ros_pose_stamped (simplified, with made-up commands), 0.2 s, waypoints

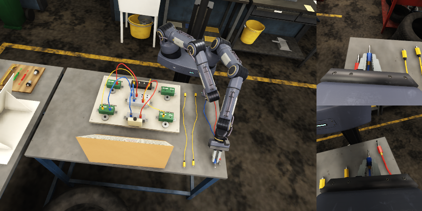R 313 218 16, -69 -2 -72, -3 100 0, 14. L 800 335 12, 69 12 -72, 17 -99 0, 14. Base. Camera 1304 8 1108, -57 -8 -82, -28 95 10
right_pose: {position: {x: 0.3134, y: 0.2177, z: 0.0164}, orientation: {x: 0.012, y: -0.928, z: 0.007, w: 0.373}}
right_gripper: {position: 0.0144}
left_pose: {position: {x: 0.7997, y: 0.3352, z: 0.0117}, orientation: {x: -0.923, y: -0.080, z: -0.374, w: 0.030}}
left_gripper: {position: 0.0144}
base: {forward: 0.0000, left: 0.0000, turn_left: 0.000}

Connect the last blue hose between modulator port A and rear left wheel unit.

right_pose: {position: {x: 0.3261, y: 0.1872, z: 0.0428}, orientation: {x: 0.043, y: -0.938, z: 0.019, w: 0.344}}
right_gripper: {position: 0.0003}
left_pose: {position: {x: 0.7773, y: 0.3189, z: 0.0270}, orientation: {x: -0.936, y: -0.102, z: -0.336, w: 0.038}}
left_gripper: {position: 0.0004}
base: {forward: 0.0001, left: 0.0003, turn_left: 0.000}
